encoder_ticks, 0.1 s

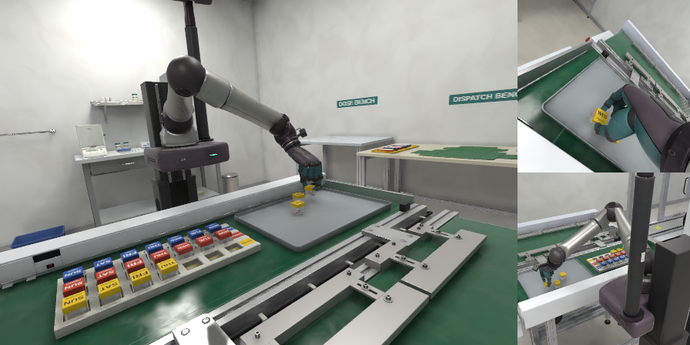R joints 13 73 69 111 -121 68 102, 481 275 52, 0 0 -100, 99 13 0, 13, tips 15 27 124, 15 67 125, 6 44 68, -9 40 61, -21 40 55. Torso joints 751. Base. Camera 1067 -345 286, -80 56 -21, 59 81 -8
2192,2884,2837,3310,671,2822,3208,13,15,27,124,15,67,125,6,44,68,-9,40,61,-21,40,55,751,0,0,2048

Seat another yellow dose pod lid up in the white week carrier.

2222,2862,2868,3322,700,2824,3179,0,16,42,120,17,54,121,6,44,66,-9,40,58,-21,40,53,752,0,0,2048
